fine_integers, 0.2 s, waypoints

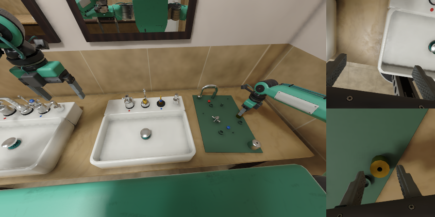R 528 -566 61, 0 0 -100, 50 -87 0, 52. L 446 332 351, 0 1 -100, 0 -100 -1, 110. Base. Camera 131 -7 630, 63 -5 -77, -8 -100 0
52822,-56553,6124,30345,8083,-27,5183,44606,33172,35109,-31359,11,30,11000,0,0,0

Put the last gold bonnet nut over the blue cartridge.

52827,-56383,6110,30346,8080,-24,5183,44595,33161,35117,-31361,11,28,11000,9,13,4
